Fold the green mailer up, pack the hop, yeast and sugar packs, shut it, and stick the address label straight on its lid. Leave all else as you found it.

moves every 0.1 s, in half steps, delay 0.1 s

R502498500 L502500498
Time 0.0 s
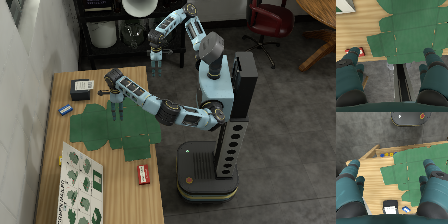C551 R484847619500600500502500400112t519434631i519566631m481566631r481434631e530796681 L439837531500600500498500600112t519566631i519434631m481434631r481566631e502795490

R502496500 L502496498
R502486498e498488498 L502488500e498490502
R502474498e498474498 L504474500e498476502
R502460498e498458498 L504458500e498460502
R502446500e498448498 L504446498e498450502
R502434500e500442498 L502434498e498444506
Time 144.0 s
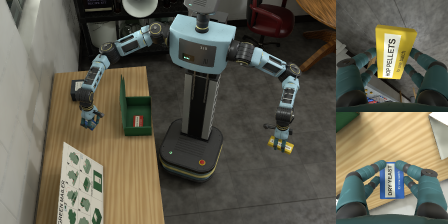C551 R401863526500600500458500409014t519483628i519513628m481530631r481469631e423803599 L646863496517598493540500592053t518536631i519467631m481463631r481533631e660813573

B500501496
B500502493
B500503490
B500504488
B500505486
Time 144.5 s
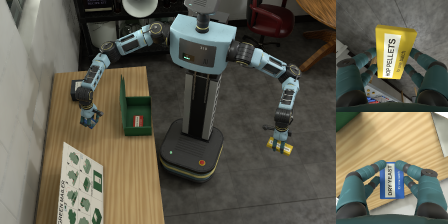C551 R399863530500600500455500411014t519483628i519513628m481530631r481469631e424803602 L643863493517598492542500591053t518536631i519467631m481463631r481533631e660813570

B500505485
B500505484
B500505484
B500505484
B500505484
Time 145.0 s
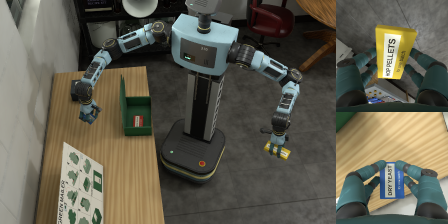C551 R397863538500600500450500413014t519483628i519513628m481530631r481469631e426803609 L638863487517598491548500588053t518536631i519467631m481463631r481533631e659813562

B500505484
B500505485
B500504487
B500503489
B500503491
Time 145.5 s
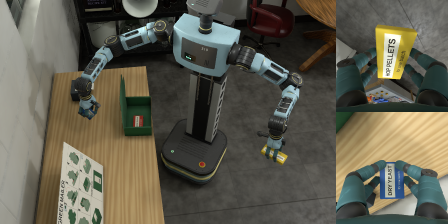C551 R395863545500600500445500416014t519483628i519513628m481530631r481469631e428803614 L634863481516598490552500585053t518536631i519467631m481463631r481533631e658813556

B500502494
B500501497
B500500498
B500501498
B500501496
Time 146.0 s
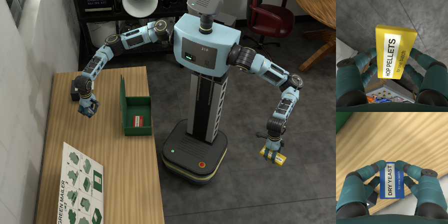C551 R395863547500600500444500417014t519483628i519513628m481530631r481469631e428803616 L632863480516598490553500585053t518536631i519467631m481463631r481533631e658813554

B500502493
B500503490
B500504488
B500505486
B500505485
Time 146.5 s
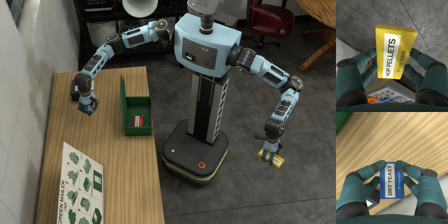C551 R394863552500600500441500419014t519483628i519513628m481530631r481469631e430803620 L629863476516598489557500582053t518536631i519467631m481463631r481533631e657813549

B500505484
B500505483
B500505483
B500505484
B500505485
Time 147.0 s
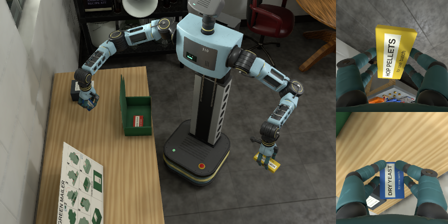C551 R392863561500600500436500423014t519483628i519513628m481530631r481469631e433803626 L622863471515598489562500579053t518536631i519467631m481463631r481533631e655813541

B500505486
B500504487
B500503489
B500502491
B500502494
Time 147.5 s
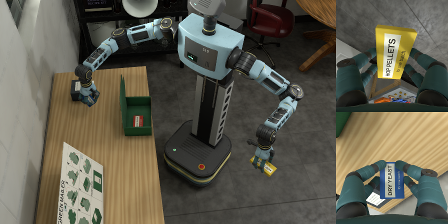C551 R392863567500600500433500426014t519483628i519513628m481530631r481469631e435803631 L617863467514598488565500576053t518536631i519467631m481463631r481533631e654813536

hold
B500501497
B500503490
B500507478
B500511466
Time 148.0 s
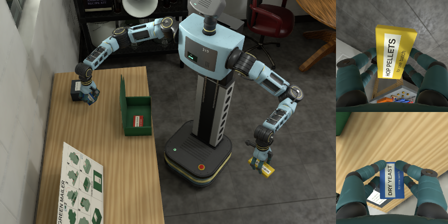C551 R392863573500600500430500429014t519483628i519513628m481530631r481469631e437803634 L613863464514598487568500573053t518536631i519467631m481463631r481533631e652813532

B500514456
B501517447
B501519438
B501521431
B501523427
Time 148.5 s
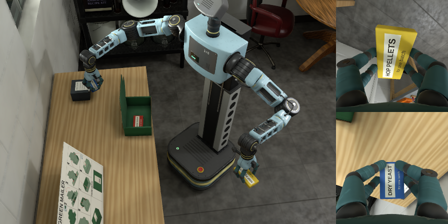C551 R394863602500600500417500445014t519483628i519513628m481530631r481469631e452803653 L588863449511598485582500558053t518536631i519467631m481463631r481533631e641813508

B502524424
B502524422
B501524421
B501524423
B501523427
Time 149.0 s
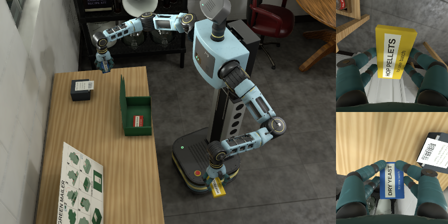C551 R408863641500600500404500471014t519483628i519513628m481530631r481469631e478803673 L550863439506598482595500532053t518536631i519467631m481463631r481533631e617813479

B501521433
B501519440
B501516449
B501513458
B500510469
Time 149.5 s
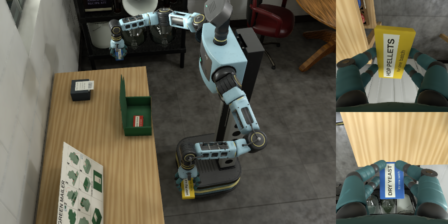C551 R425863665500600500400500492014t519483628i519513628m481530631r481469631e500803682 L521863438502598481599500511053t518536631i519467631m481464631r481533631e594813464

B500506480
B500502491
hold
hold
hold
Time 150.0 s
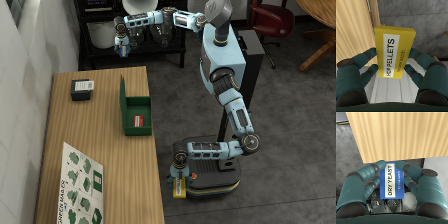C551 R428863670500600500400500496014t519483628i519513628m481530631r481469631e504803684 L515863439502598481600500507053t518536631i519467631m481464631r481533631e590813462

hold
hold
R523506472494498502500 L487502532502510500500
R543514443488498504500 L471506565502520500500
R557516425482498506500 L462508585502526500500
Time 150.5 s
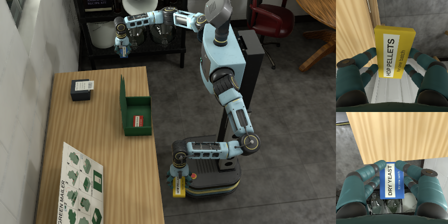C551 R431864666499600498400499495014t519483628i519513628m481530631r481469631e506804685 L514864443501598482600500503053t518536631i519467631m481464631r481533631e589813461

R559516421482498506500 L462508587502526500500
R558516419482496504500 L462508585504526500500
R556514417482496502500 L460508585504528500500
R552512419484498502500 L460508585504528500500e451460473
R549512423484498502500 L462508583504526500500e445454473
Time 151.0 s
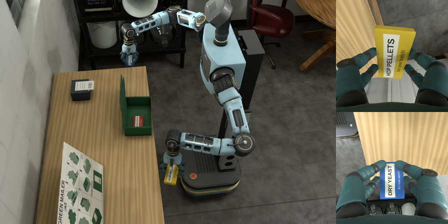C551 R441867650495599487400494494014t519483628i519513628m481530631r481469631e513805690 L505866460498599483599499484053t518536631i519467631m481464631r481533631e582809457

R547510427486498502500 L465508579502526500500e444460477
R545510427486498500500 L467508575502524500500e448488489
R545508423486498500500 L467508575502524502500
R544508419486498500500 L463508579504524502500
R542508415488498500500 L460508585504526502500
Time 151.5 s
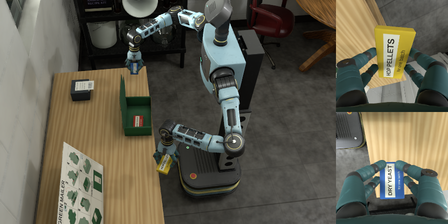C551 R450869634494597478401493493014t519483628i519513628m481530631r481469631e515807691 L498868475496599485595499468053t518536631i519467631m481464631r481533631e572808456

R540508417488498498500 L458506587502528502500
R536506419488500498500 L460506585502528500500
R533506421490500498500 L464506581502526500500
R532506409490500498500e480520474 L465506579502524500500
R532506403488500498500 L465508579500524502500
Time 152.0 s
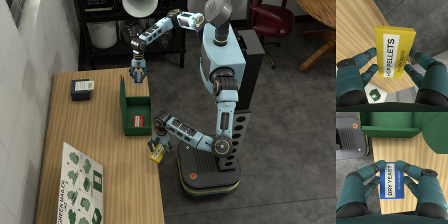C551 R456871617495596471400493493014t519483628i519513628m481530631r481469631e512811688 L490869492494599487587499451053t518536631i519467631m481464631r481533631e561822463

R528504415 L462508581500526502500
R519502442492498498500 L462508583502528502500
R511500470 L462508585502526502500
L464508583502526502500
R504498496 L463508579500524502500
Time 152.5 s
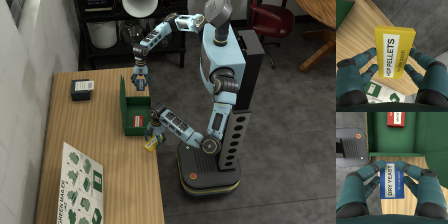C551 R460872605496594467400494493014t519483628i519513628m481530631r481469631e510814684 L482871509491599489577500436053t518536631i519467631m481464631r481533631e549830471

R502498498500500500500 L465506577500524502500
L465508577500524502500
L464508581500526502500
L462508585500528502500
L462508585500528504500
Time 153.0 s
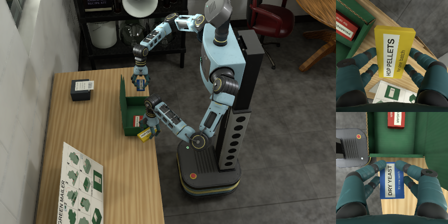C551 R460872605496594467400494493014t519483628i519513628m481530631r481469631e509814683 L475873525488599490565500424053t518536631i519467631m481464631r481533631e539834481

L464508581500526504500
L465506577500524502500
L465506575500524502500
L463506579500524502500
L460508587500528504500
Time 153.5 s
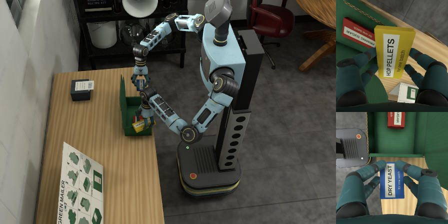C551 R460872605496594467400494493014t519483628i519513628m481530631r481469631e509814683 L467875541486599492550500414053t518536631i519467631m481464631r481533631e529835492

L456510597500530504500
L454510601498532504500
L454510599498532504500
L467506571498524504500
L485502540
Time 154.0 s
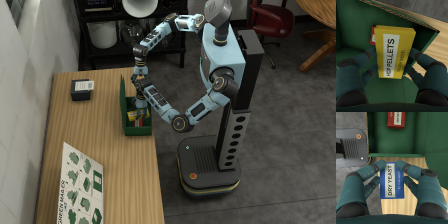C551 R460872605497594467400494493014t519483628i519513628m481530631r481469631e509814683 L458878560483598493532499405053t518536631i519467631m481464631r481533631e519833507

hold
R504498498
hold
hold
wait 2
L502500496
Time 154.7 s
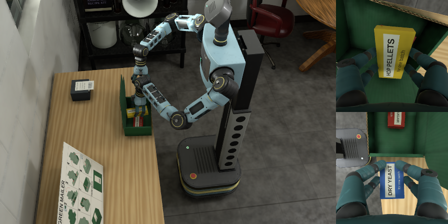C551 R460872605497594467400494493014t519483628i519513628m481530631r481469631e509814684 L457878562482598494529500404053t518536631i519467631m481464631r481533631e519832508

hold
hold
L502498496
hold
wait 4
L502520500
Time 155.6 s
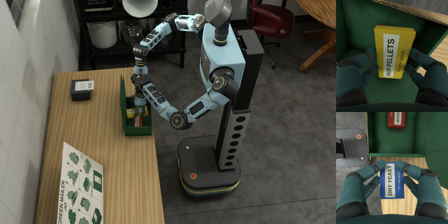C551 R460872605497594467400494493014t519483628i519513628m481530631r481469631e509814684 L457878561482598494529500404053t518536631i519467631m481464631r481533631e519832508

L500542500500498500500
L500566500
L502578500
L502574500
L502562498
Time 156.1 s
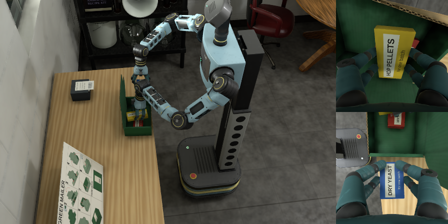C551 R460872605496594467400494493014t519483628i519513628m481530631r481469631e509814684 L457888562482598494530499405053t518536631i519467631m481464631r481533631e521835510

L504548498
L504536498t500494499i500508499m500509499r500491499
Lt500498500i500503500m500503500r500497500
L502510498t500501500i500499500m500499500r500501500
Lt500503500i500497500m500497500r500503500
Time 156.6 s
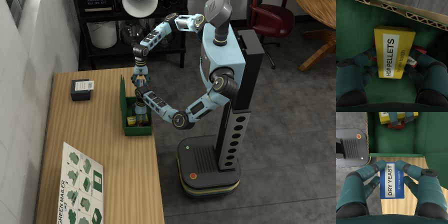C551 R460872605496594467400494493014t519483628i519513628m481530631r481469631e509814684 L457897562482598494530500405054t518536631i519466631m481464631r481534631e522836511

Lt500505500i500495500m500495500r500505500
Lt500514500i500484500m500486500r500516500
Lt500510500m500489500r500513500
Lt500507500i500491500m500493500
Lt500501500
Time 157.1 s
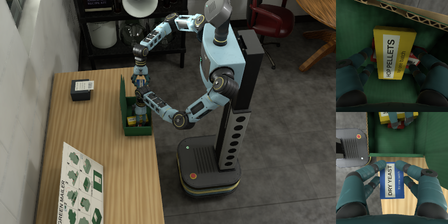C551 R460872605497594467400494493014t519483628i519513628m481530631r481469631e509814684 L457897561482598494530500405080t518548631i519452631m481452631r481547631e522836512

Lr500501500
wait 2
L502476498
L502450500
L502424498
L504410498
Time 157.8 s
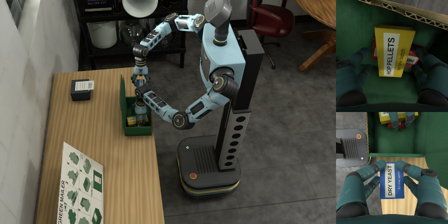C551 R460872605497594467400494493014t519483628i519513628m481530631r481469631e509814684 L457893562481598494530500405082t518549631i519451631m481451631r481549631e521835510

L508414496
R502498494 L516426492502500498500
R504502476498500500500 L530448485502500496500
R505504452496500498500 L544468477502500494500
R507506428494502496500 L559482469502500492500
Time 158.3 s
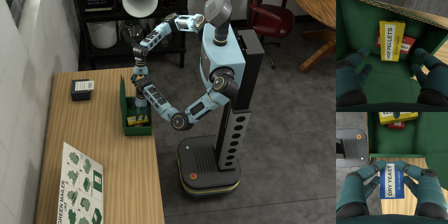C551 R460872604497594466400494493014t519483628i519513628m481530631r481469631e508815682 L460878560482598495530500405082t518549631i519451631m481451631r481549631e521834506

R506508410494502496500 L571492463502500490500
R506508406492502496500 L577496459502500490500
R504506410492500496500 L577498459502500490500
R502506416492500498500 L575496461502500490500
R500504420494500498500 L573498465502500490500
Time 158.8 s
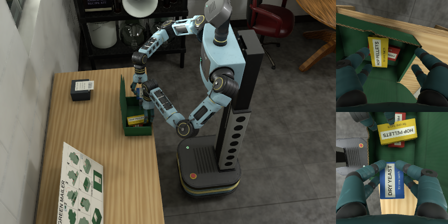C551 R460874587499592462400497494014t519483628i519513628m481530631r481469631e503821670 L473877553488599496530500405082t518549631i519451631m481451631r481549631e529837496

R498504420494502498500 L575498463502500490500
R496504418494502498500 L579498460504500490500
R492504414494502498500e475508430 L581498458504500490500
R490504410494502498500 L583498458504500490500
R488502414496502498500 L587498456502500488500
